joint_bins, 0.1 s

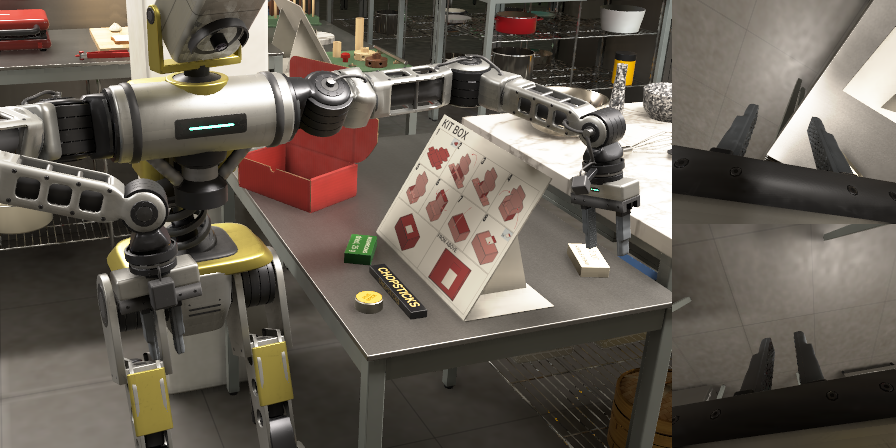R joints 106 48 -114 127 -92 69 -102, 358 -150 945, 9 7 -99, 0 100 7, 24. L joints 57 95 -62 79 -89 75 -94, 351 636 963, 16 10 -98, -97 -17 -17, 57. Torso joints 425. Base. Camera 1402 -390 1583, -83 40 -39, 42 91 2

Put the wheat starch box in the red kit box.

128 128 128 128 128 128 128 55 126 132 125 120 133 124 131 132 128 128 128 128
